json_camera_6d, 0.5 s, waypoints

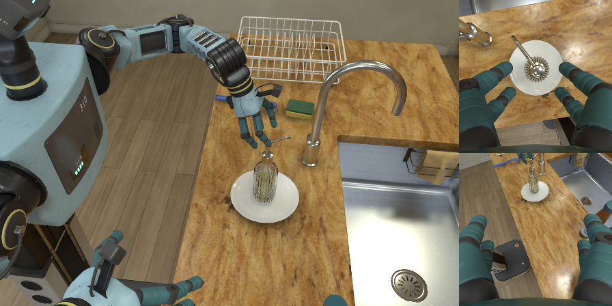R -109 161 533, 36 -12 93, 87 40 -28, 112, tips 19 -66 131, 19 66 131, -19 66 131, -19 -66 131. L 86 -50 983, 41 72 56, -29 69 -67, 54, tips 19 35 131, 19 -35 131, -19 -34 131, -19 34 131. Camera 925, 0 -70 -71
{"right": {"position": [-0.109, 0.161, 0.533], "rotation": [0.337, -0.908, -0.250, 0.871, 0.401, -0.282], "gripper": 0.112, "thumb": [0.019, -0.066, 0.131], "index": [0.019, 0.066, 0.131], "middle": [-0.019, 0.066, 0.131], "ring": [-0.019, -0.066, 0.131]}, "left": {"position": [0.086, -0.050, 0.983], "rotation": [0.864, -0.118, -0.490, -0.286, 0.686, -0.669], "gripper": 0.054, "thumb": [0.019, 0.035, 0.131], "index": [0.019, -0.035, 0.131], "middle": [-0.019, -0.034, 0.131], "ring": [-0.019, 0.034, 0.131]}}

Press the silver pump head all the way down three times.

{"right": {"position": [-0.108, 0.161, 0.533], "rotation": [0.336, -0.908, -0.250, 0.872, 0.401, -0.282], "gripper": 0.112, "thumb": [0.019, -0.066, 0.131], "index": [0.019, 0.066, 0.131], "middle": [-0.019, 0.066, 0.131], "ring": [-0.019, -0.066, 0.131]}, "left": {"position": [0.099, -0.060, 0.967], "rotation": [0.868, -0.115, -0.483, -0.279, 0.691, -0.667], "gripper": 0.054, "thumb": [0.019, 0.035, 0.131], "index": [0.019, -0.035, 0.131], "middle": [-0.019, -0.035, 0.131], "ring": [-0.019, 0.035, 0.131]}}
